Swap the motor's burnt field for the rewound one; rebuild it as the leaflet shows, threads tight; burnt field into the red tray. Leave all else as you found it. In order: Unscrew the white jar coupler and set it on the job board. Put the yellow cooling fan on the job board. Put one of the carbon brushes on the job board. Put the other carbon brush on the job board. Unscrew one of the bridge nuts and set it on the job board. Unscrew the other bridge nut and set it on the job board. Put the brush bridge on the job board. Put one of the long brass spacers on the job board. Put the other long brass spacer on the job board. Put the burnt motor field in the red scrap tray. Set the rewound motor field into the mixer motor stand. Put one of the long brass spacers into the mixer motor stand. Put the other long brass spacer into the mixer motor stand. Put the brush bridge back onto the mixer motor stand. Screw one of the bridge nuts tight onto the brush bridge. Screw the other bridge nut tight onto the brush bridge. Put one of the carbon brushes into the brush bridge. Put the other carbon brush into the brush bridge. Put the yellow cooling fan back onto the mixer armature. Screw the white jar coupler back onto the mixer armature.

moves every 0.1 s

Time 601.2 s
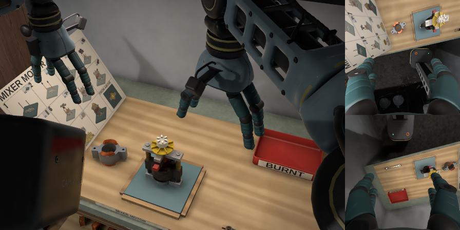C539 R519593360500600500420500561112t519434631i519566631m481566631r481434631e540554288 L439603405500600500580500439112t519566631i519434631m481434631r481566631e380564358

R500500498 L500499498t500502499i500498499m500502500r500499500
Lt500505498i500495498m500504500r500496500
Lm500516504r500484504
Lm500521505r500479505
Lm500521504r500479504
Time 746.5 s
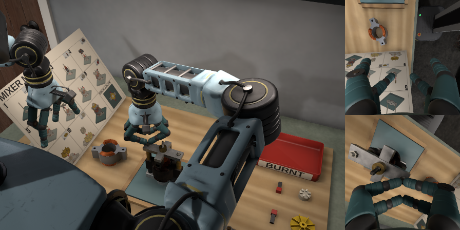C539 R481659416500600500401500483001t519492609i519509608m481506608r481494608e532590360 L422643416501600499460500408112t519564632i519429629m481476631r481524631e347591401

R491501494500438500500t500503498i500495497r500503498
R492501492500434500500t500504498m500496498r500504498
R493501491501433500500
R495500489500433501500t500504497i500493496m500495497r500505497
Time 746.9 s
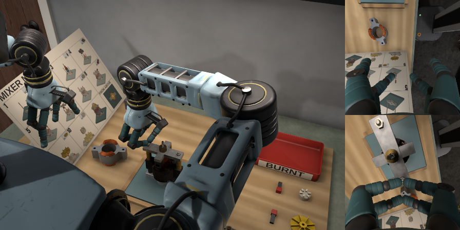C539 R479659414500600500438500421000t519492609i519509608m481506608r481494608e532591360 L422643416501600499460500408112t519564632i519429629m481476631r481524631e347591401

R497500488500433501500t500505497m500495496r500506496e503500498
R499501488500433500500i500492495m500494495r500506495
R501501488500433500500
R502501490500445500500t500506496i500491494m500493495r500507495
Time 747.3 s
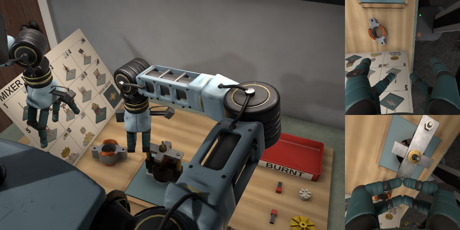C539 R477659411500600500511500401000t519492609i519509608m481506607r481494608e533591360 L422643416501600499460500408112t519564632i519429629m481476631r481524631e347591401

R502501493500465501500
Rt500507495i500489493m500492494r500508494
hold
hold
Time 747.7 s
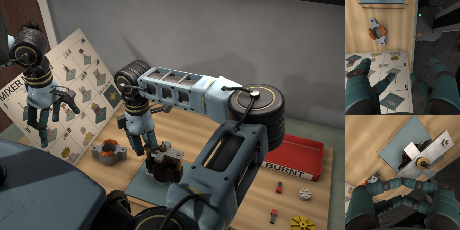C539 R478659409500600500541500409000t519492609i519508608m481505607r481495607e535592359 L422643416501600499460500408112t519564632i519429629m481476631r481524631e347591401

hold
Rt500506496i500492494m500494495r500506495
R500501499500504500500t500502499i500497499m500498499r500502499
R500501502500520500500t500499500i500501500m500501500r500499500
R499501505500538500500t500496500i500503500m500503500r500497500
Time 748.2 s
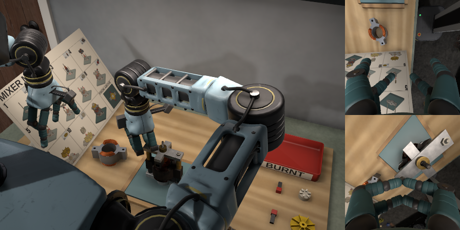C539 R478659409500600500535500406001t519492609i519509608m481506608r481494608e534592359 L422643416501600499460500408112t519564632i519429629m481476631r481524631e347591401

R500501507500552500500t500495500i500505500m500504500r500496500
R501500508500558500500
R502500508500559500500
R503499507500556500500i500501500m500502500r500497500
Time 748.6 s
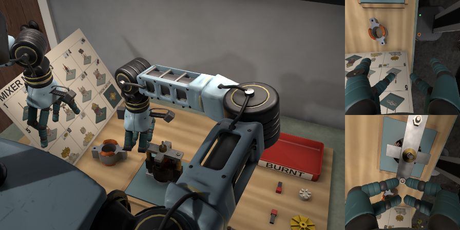C539 R478659412500600500482500402010t519487609i519513608m481510608r481490608e533592360 L422643416501600499460500408112t519564632i519429629m481476631r481524631e347591401

R503499505501540500500m500502500
R502499502501522500500m500502501r500498501
Ri500500501m500502501
Rr500499501
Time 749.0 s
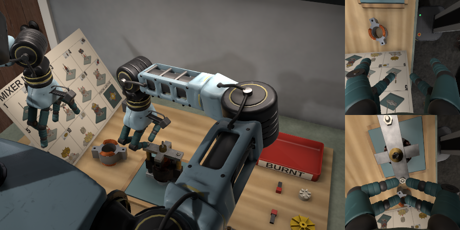C539 R478659414500600500442500419010t519487609i519513609m481512608r481488609e532592360 L422643416501600499460500408112t519564632i519429629m481476631r481524631e347591401

hold
hold
Rt500505500i500495500m500495500r500505500
hold
Rt500505500i500495500r500505500
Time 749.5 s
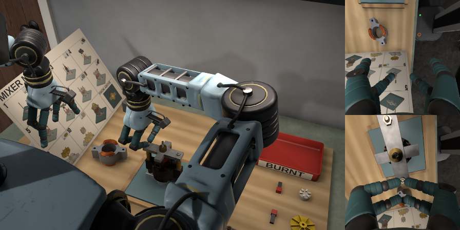C539 R478659414500600500441500419004t519491609i519510610m481509609r481491609e532592360 L422643416501600499460500408112t519564632i519429629m481476631r481524631e347591401

Rt500499500i500500499m500495500r500505500
Rt500501499i500498498m500499499r500501499
Rt500502498i500495496m500497497r500503497
R500500499500499500500i500495497m500498497
R500500498500496500500t500502499i500496499
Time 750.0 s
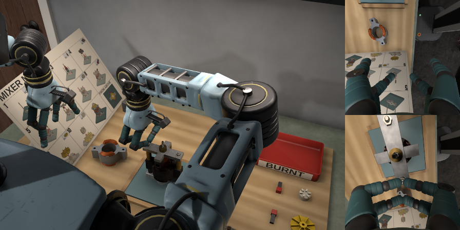C539 R478659414500600500442500419001t519492608i519509608m481507607r481494608e532592360 L422643416501600499460500408112t519564632i519429629m481476631r481524631e347591401

R499500496500483500500t500502499m500498498
R498500493500463501500t500503499i500496498m500497498r500503498
R498500491500446501500i500495497m500496498r500504498
R499500489500437500500t500504498r500504497e503500498
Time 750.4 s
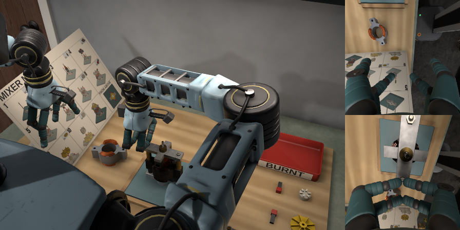C539 R478659412500600500481500402001t519492608i519509609m481506607r481494608e533592360 L422643416501600499460500408112t519564632i519429629m481476631r481524631e347591401

R500501490500445500500t500504497i500494496m500495497r500505497
R500501493500465500500t500505497i500493496
Ri500492495m500494496r500506496
hold
